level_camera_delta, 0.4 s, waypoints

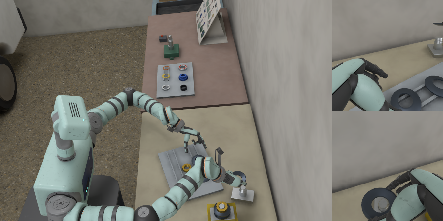R 141 1261 971, 29 74 61, 72 25 -64, 39, tips 13 4 105, 13 73 105, 6 38 52. L -18 1307 1193, 12 82 -56, -98 2 -18, 50, tips 13 4 104, 12 -82 105, 5 -36 62. Base. Camera 1383, -8 66 75, 99 12 0

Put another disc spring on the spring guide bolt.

R521535496473500486485t500512500i500488500m500500500 L500500500500500500501t500499500i500500500m500500500 B500500500
